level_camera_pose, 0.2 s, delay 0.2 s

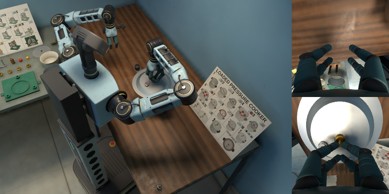R 50 1046 961, 3 100 -7, 93 0 36, 2, tips 18 -10 130, 19 9 131, -19 5 130, -19 -5 130. L -210 1049 1255, 0 100 0, 28 0 -96, 39, tips 18 28 131, 19 -28 131, -19 -27 131, -19 27 131. Base. Camera 1282, 0 78 62, 100 0 0
R512762490503600493593500536002t500500500i500500500m500500500r500500500 L448762564500600500528500404039t500500500i500500500m500500500r500500500 B500500500

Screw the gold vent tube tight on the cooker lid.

R510761490498600492597500474000t501515493i500476486m500479487r500521487 L448762564500600500528500404040
